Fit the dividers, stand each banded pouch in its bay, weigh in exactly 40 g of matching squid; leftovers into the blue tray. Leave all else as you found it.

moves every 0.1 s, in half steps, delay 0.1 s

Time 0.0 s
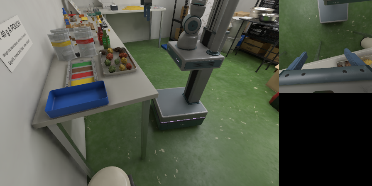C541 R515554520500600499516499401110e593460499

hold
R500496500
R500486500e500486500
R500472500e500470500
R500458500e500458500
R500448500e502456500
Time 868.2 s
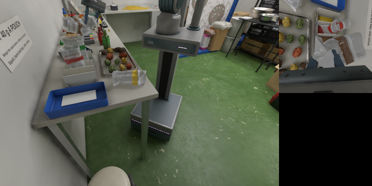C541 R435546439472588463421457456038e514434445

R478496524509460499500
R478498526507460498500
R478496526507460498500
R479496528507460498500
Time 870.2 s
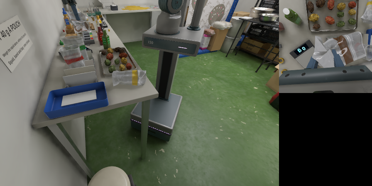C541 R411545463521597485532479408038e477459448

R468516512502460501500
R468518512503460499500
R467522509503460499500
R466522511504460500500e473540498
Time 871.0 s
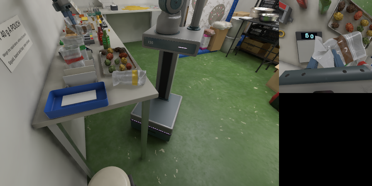C541 R398552468525597502577481439038e466474450

R465522508503460499500
R467520509503460499500
R469522510502460501500
R469524508502460501500
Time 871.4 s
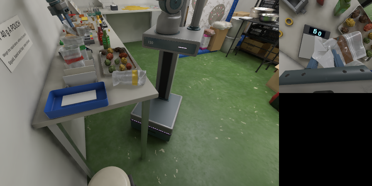C541 R390557470524596511592481467038e461482452

R472526507502460501500
R469548508502466501500
R465576508502478501500
R468592505502488501500
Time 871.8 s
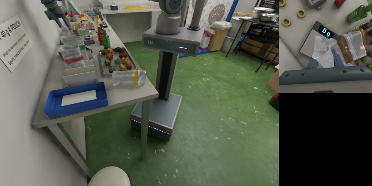C541 R384563472519596519598482493038e458489453

R476586502
R489554502
R496524500
R498504499
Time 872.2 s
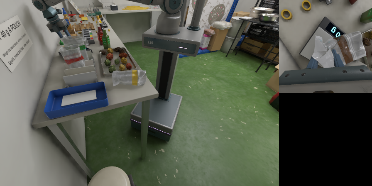C541 R379580472518596520598482498037e454503455

hold
hold
hold
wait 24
R501518496501500498490
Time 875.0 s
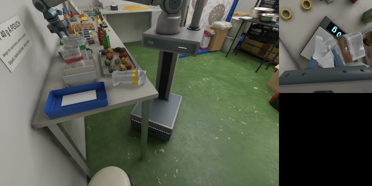C541 R379580472518596520598482498037e454503455

R501534492
R502544490500500496500
R499536491499500497531
R501524496
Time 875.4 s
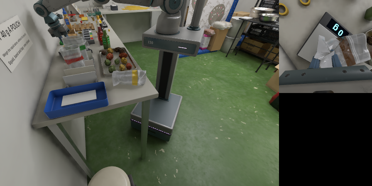C541 R379587471520596520598480498029e453508456

hold
hold
R500498500500500500528
R500500500
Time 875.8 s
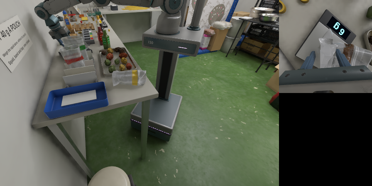C541 R379589471520596520598480498075e452511456

hold
hold
hold
hold
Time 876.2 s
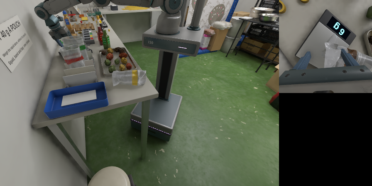C541 R379589471520596520598480498088e452511456

hold
hold
hold
hold
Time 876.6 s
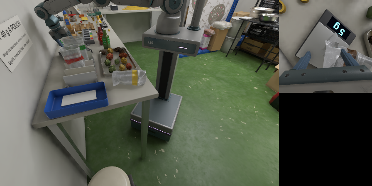C541 R379589471520596520598480498088e452511456

hold
hold
hold
hold
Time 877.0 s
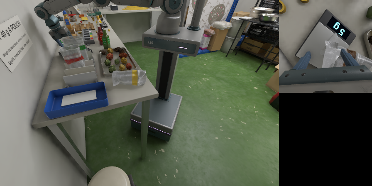C541 R379589471520596520598480498088e452511456

hold
hold
hold
hold
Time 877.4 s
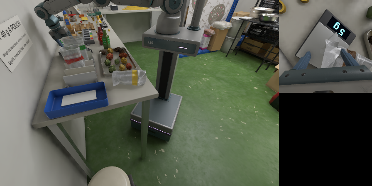C541 R379589471520596520598480498088e452511456

hold
hold
hold
hold
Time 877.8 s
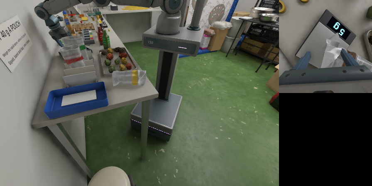C541 R379589471520596520598480498088e452511456

hold
hold
hold
hold
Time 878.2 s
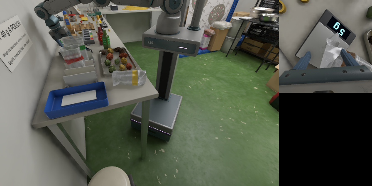C541 R379589471520596520598480498088e452511456

hold
hold
hold
hold
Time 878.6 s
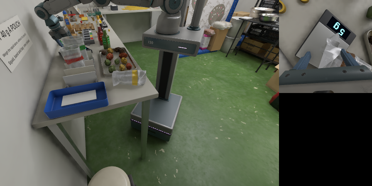C541 R379589471520596520598480498088e452511456

hold
hold
hold
hold
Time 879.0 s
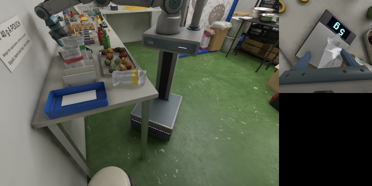C541 R379589471520596520598480498088e452511456

hold
hold
hold
hold
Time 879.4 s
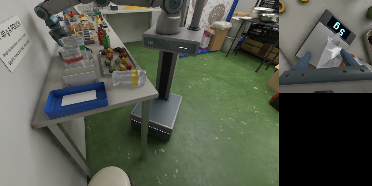C541 R379589471520596520598480498088e452511456

hold
hold
hold
hold
hold
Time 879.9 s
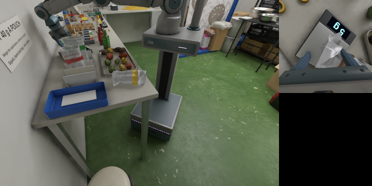C541 R379589471520596520598480498088e452511456

hold
hold
hold
hold
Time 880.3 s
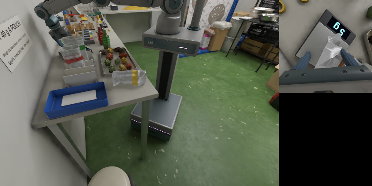C541 R379589471520596520598480498088e452511456

hold
hold
hold
hold
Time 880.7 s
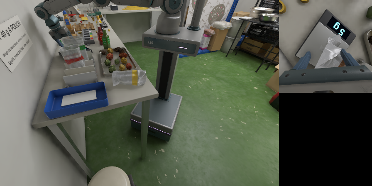C541 R379589471520596520598480498088e452511456

hold
hold
hold
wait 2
R500466500
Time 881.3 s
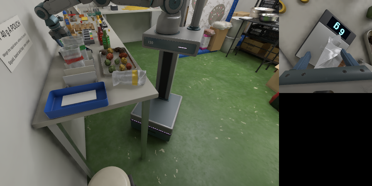C541 R379589471520596520598480498088e452511456

R503430499
R511406493499508502500
R521412491500516504500
R522434487500528506500e522430474
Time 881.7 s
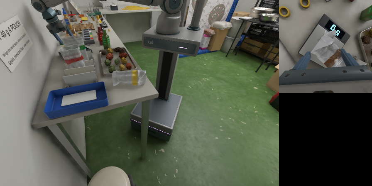C541 R380578470520596520598480496088e454503455

R519456488499536508460
R519472488499540508460
R521472489499540508460
R525474486499542508500
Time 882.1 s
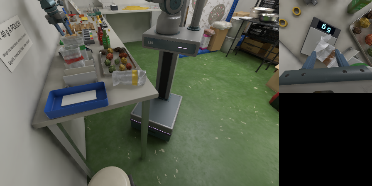C541 R384567468519597515595486473048e458490451

R525474484499542508500
R525476486499540508500
R525474486498540510500
R525474486498540510500
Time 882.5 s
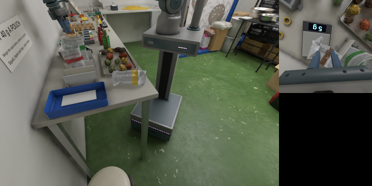C541 R388563465517598510586490450030e463480448

R525474486499540508500
R525476486499540508500
R523476485499542508500
R524474487501542509500
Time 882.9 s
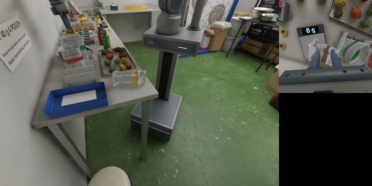C541 R394557462512599504566495425030e469471444

R524474487499540508500
R523474485498540510500e535466475
R524474487498540510500
R525474486501540509500
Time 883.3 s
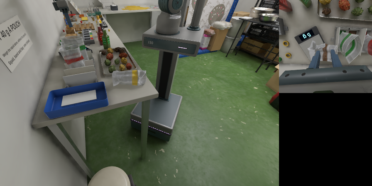C541 R399552459506600501542499409030e476464440

R521476489499538508500
R514484492500524506500
R505494498499510502500
hold
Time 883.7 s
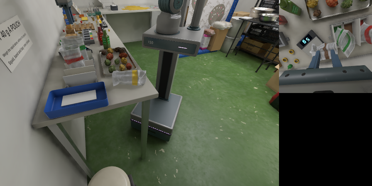C541 R403547457500600500518500402030e482458437

hold
R510500472500496500540
R522498440500494500540
R533498412500492500540
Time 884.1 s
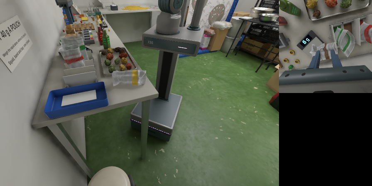C541 R403547457500600500518500402030e483457436

R536498402500492500516
R537498399500492500500
R538498397500492500500
R538498397500490500500
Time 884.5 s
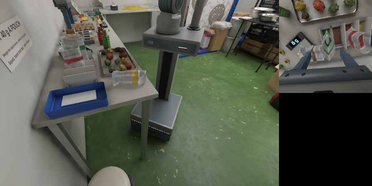C541 R410547437500600500523500403085e491454429

R538498397500490500500
R538500397500490500500e535504457
R538504397500492500500
R536508396500492500500
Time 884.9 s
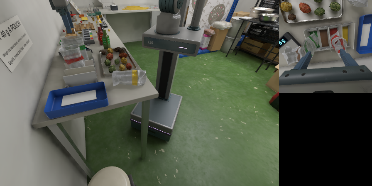C541 R418546416500600500530500405085e499454421

R536512398500492500500
R536518398
R534522397
R533526399
